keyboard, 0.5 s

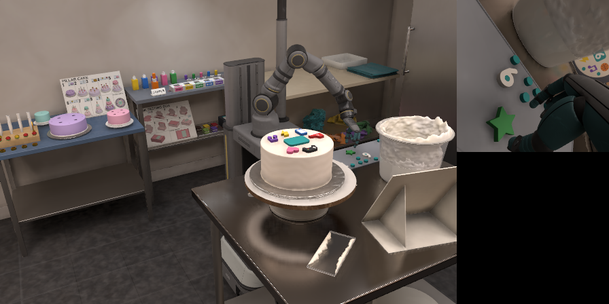R 536 837 1859, -18 98 -8, 40 0 -92, 31, tips 13 10 105, 13 69 106, 6 37 62. Base. Camera 895, -2 42 91, 100 4 0

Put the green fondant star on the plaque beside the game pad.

> f31 z2
